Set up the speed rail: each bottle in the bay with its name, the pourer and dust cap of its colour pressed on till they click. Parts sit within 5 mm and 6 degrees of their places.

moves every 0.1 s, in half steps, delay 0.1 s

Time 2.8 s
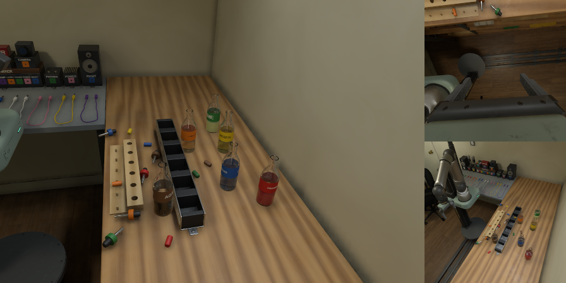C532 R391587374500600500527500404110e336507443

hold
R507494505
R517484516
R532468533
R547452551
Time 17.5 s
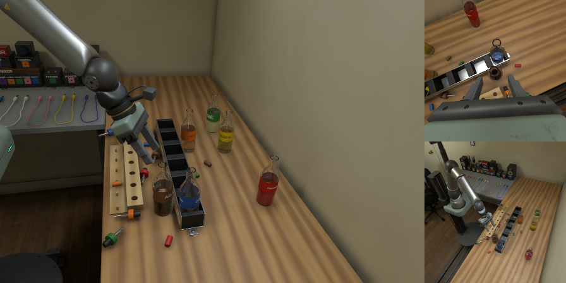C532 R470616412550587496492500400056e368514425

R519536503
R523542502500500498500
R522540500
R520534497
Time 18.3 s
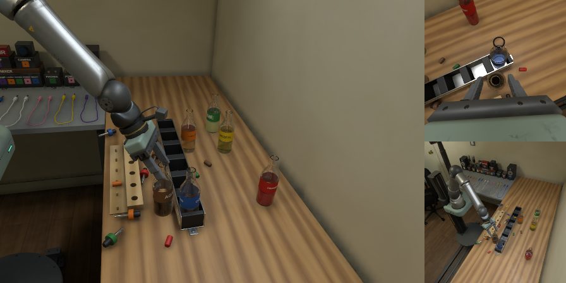C532 R477629413550586496492500400056e379520424

R500498498500500500460
R500500500500500500460
R500500500500500500461
hold
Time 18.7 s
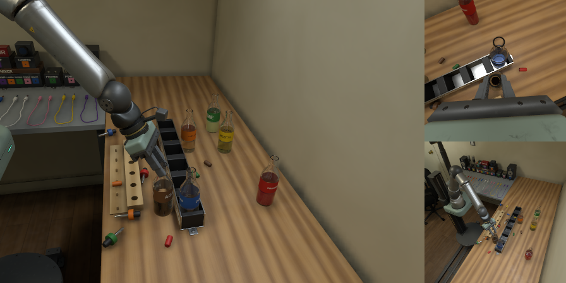C532 R477629413550586496492500400025e379520424

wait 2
R500496500
R500488500
R497472505500498500500
R491456509
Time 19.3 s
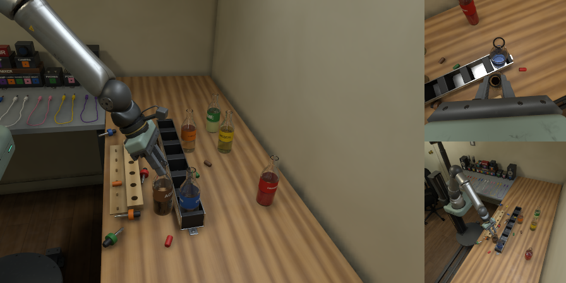C532 R477628413550587496492500400025e379520424

R480444526500496498500
R470436543500492498500
R463438563500486500500
R462442581500482500500
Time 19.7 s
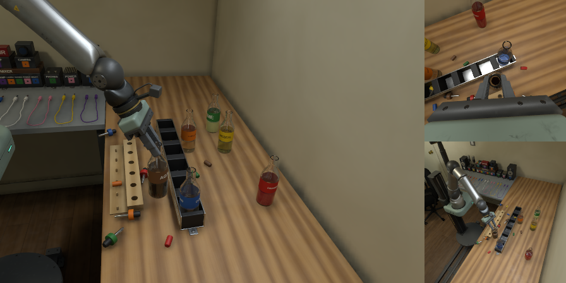C532 R472615420550586499497500400025e370515427

R471450596500480500500
R481458606500478500500
R497466610500478500500
R510472610500478498500
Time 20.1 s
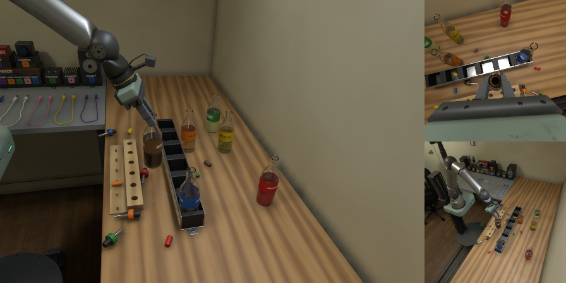C532 R466605442549587506513500401025e359510430

R524486610500480498500
R535498604500482500500
R541516589502484500500e548526537
R538530571502488500500e548528535
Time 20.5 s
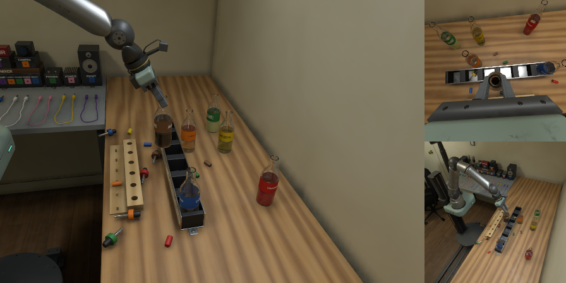C532 R472603465548587513528500404025e363513436

R528538548500492500500
R520538525
R510528511
R503516504
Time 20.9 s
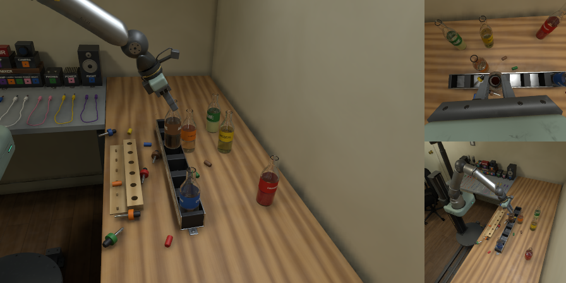C532 R478612474547587516532500405025e373518442

hold
hold
hold
hold
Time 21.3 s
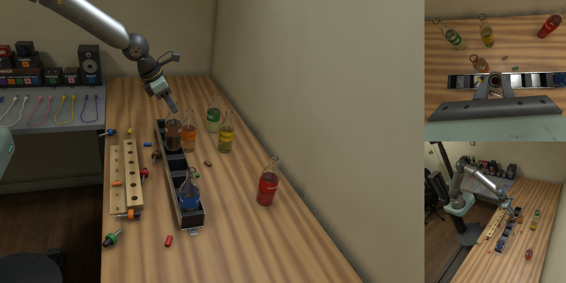C532 R478613475547587516532500405025e374519443

hold
R500504498
R500512498
R500522498
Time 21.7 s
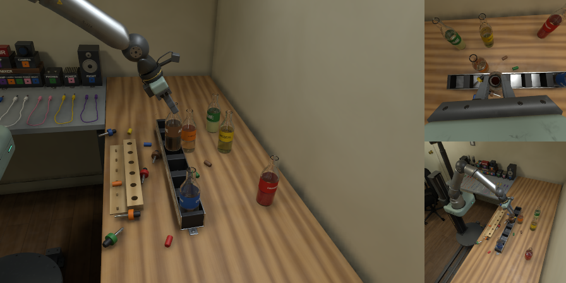C532 R478614475547587516532500405025e374519443

R500530498
R500538498
R500542500
R498540500
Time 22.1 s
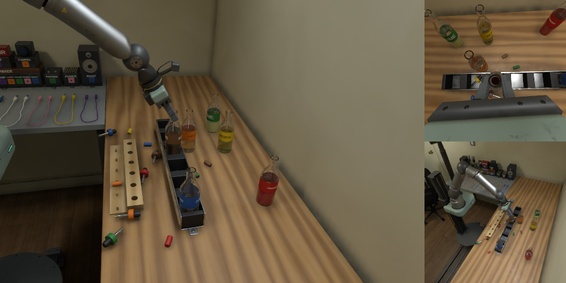C532 R478621474547587516532500405025e377521443

R498532500
R498520500
R500512502
hold
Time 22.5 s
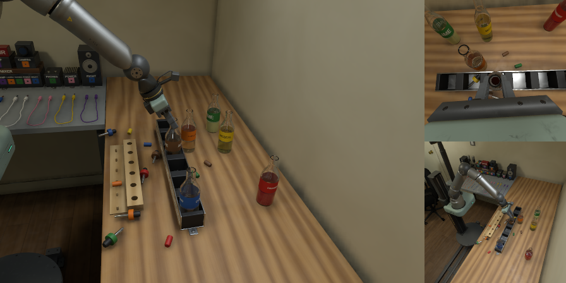C532 R478628474547587516532500405025e380523444

hold
R500502500500500500521
hold
hold
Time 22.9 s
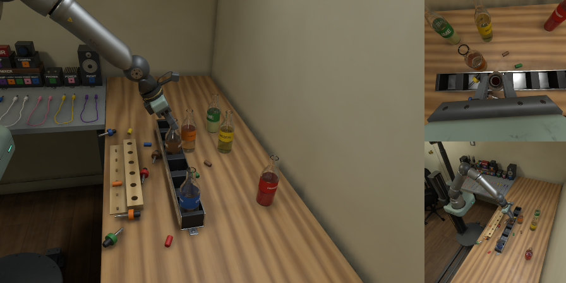C532 R478628474547587516532500405044e380524444

hold
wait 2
R496492499
R493484497
R498472500
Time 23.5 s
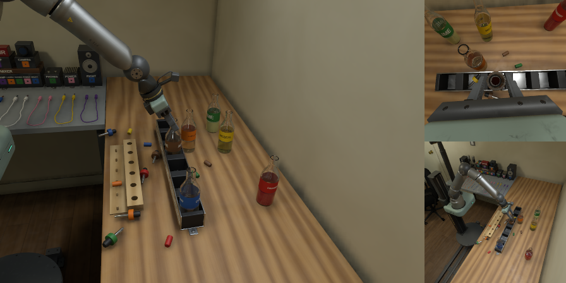C532 R478628474547587516532500405046e380523444

R507462505502498498500
R529454516501498496500
R550450524501500496500
R575458537503500493500
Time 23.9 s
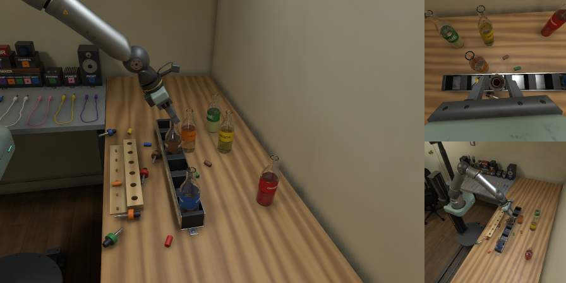C532 R480620476549586517533500406046e378522443

R592464542503498491510
R600472545503498491500
R597480547503498491500
R587496547503498491500
